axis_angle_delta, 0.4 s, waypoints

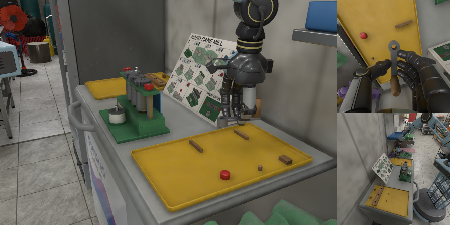R 554 -581 986, 6 6 -100, 65 75 8, 12, tips 0 -17 175, 30 16 178, 0 18 177, -30 19 178. Base. Camera -67 -924 1286, 65 65 -39, 70 -71 0

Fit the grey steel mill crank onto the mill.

position: -2.3 13.7 6.0; rotation: 0.02 0.01 -1.00 25.9; gripper: 0.0; thumb: 0.0 2.5 -1.2; index: 0.0 -1.4 -0.5; middle: 0.0 -1.3 -0.5; ring: 0.0 -1.5 -0.5
